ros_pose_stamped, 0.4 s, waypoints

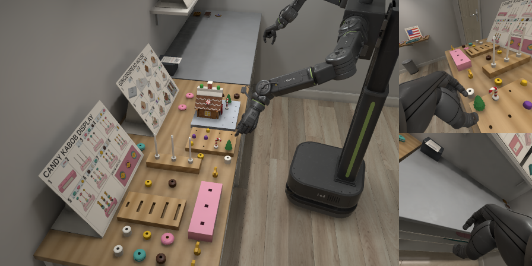R 500 -116 163, 0 0 -100, 97 -26 0, 20, tips 13 17 105, 13 62 106, 5 36 62, -8 34 56, -18 33 50. L 418 698 107, 46 9 -88, 19 -98 0, 22, tips 13 -15 104, 13 -63 106, 5 -36 63, -8 -34 55, -18 -33 50. Base. Camera 108 1781 969, 32 -72 -62, -92 -40 -1
right_pose: {position: {x: 0.4995, y: -0.1159, z: 0.1631}, orientation: {x: -0.793, y: -0.609, z: 0.000, w: 0.001}}
right_gripper: {position: 0.0200}
right_thumb: {thumb_x: 0.0128, thumb_y: 0.0167, thumb_z: 0.1048}
right_index: {index_x: 0.0130, index_y: 0.0623, index_z: 0.1057}
right_middle: {middle_x: 0.0054, middle_y: 0.0363, middle_z: 0.0618}
right_ring: {ring_x: -0.0083, ring_y: 0.0336, ring_z: 0.0555}
right_little: {little_x: -0.0176, little_y: 0.0329, little_z: 0.0500}
left_pose: {position: {x: 0.4179, y: 0.6985, z: 0.1070}, orientation: {x: -0.966, y: -0.093, z: -0.242, w: 0.021}}
left_gripper: {position: 0.0222}
left_thumb: {thumb_x: 0.0126, thumb_y: -0.0148, thumb_z: 0.1042}
left_index: {index_x: 0.0129, index_y: -0.0631, index_z: 0.1056}
left_middle: {middle_x: 0.0048, middle_y: -0.0363, middle_z: 0.0626}
left_ring: {ring_x: -0.0082, ring_y: -0.0339, ring_z: 0.0554}
left_little: {little_x: -0.0182, little_y: -0.0325, little_z: 0.0499}
base: {forward: 0.0000, left: 0.0000, turn_left: 0.000}

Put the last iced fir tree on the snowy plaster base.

right_pose: {position: {x: 0.4997, y: -0.1166, z: 0.1628}, orientation: {x: -0.791, y: -0.612, z: -0.005, w: 0.003}}
right_gripper: {position: 0.0198}
right_thumb: {thumb_x: 0.0126, thumb_y: 0.0168, thumb_z: 0.1048}
right_middle: {middle_x: 0.0054, middle_y: 0.0363, middle_z: 0.0619}
right_ring: {ring_x: -0.0083, ring_y: 0.0336, ring_z: 0.0560}
right_little: {little_x: -0.0180, little_y: 0.0330, little_z: 0.0486}
left_pose: {position: {x: 0.4180, y: 0.7241, z: 0.0883}, orientation: {x: -0.965, y: -0.100, z: -0.240, w: 0.024}}
left_gripper: {position: 0.0224}
left_thumb: {thumb_x: 0.0129, thumb_y: -0.0141, thumb_z: 0.1042}
left_index: {index_x: 0.0128, index_y: -0.0630, index_z: 0.1056}
left_middle: {middle_x: 0.0047, middle_y: -0.0363, middle_z: 0.0627}
left_ring: {ring_x: -0.0082, ring_y: -0.0333, ring_z: 0.0554}
left_little: {little_x: -0.0180, little_y: -0.0325, little_z: 0.0500}
base: {forward: -0.0001, left: -0.0008, turn_left: 0.000}
